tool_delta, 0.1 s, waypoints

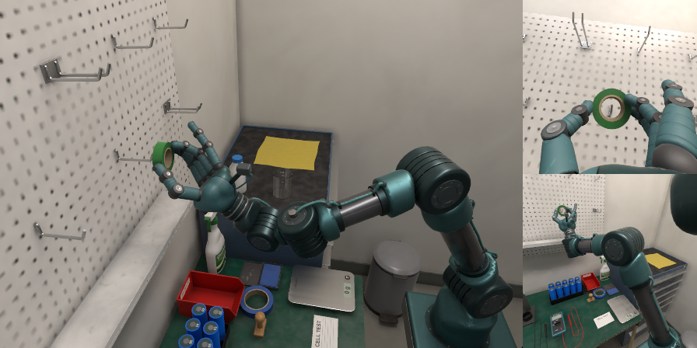R -179 367 611, -77 -62 12, 24 -12 96, 50, tips 0 -34 144, 35 82 144, 12 30 146, -12 37 147, -35 79 144. Camera 1779, 0 55 84, 100 0 0

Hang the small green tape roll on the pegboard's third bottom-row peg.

R484498522500499501486t500523494i500500500m500483496r500475494l500500500
